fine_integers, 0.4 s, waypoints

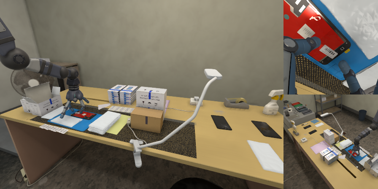R 331 -44 28, -1 7 -100, 0 100 7, 50, tips 0 -34 147, 115 0 129, 0 32 146, -114 0 129. Base. Camera -292 -703 445, 89 29 -36, 31 -95 0
33130,-4430,2820,-70,-31302,-1125,4974,0,-3376,14713,11487,1,12879,21,3198,14641,-11427,0,12911,0,0,0

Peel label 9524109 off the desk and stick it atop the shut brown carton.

33045,-4422,3403,-217,-31373,-1207,4863,0,-3312,14661,11495,1,12850,36,3274,14717,-11408,1,12943,4,-20,0
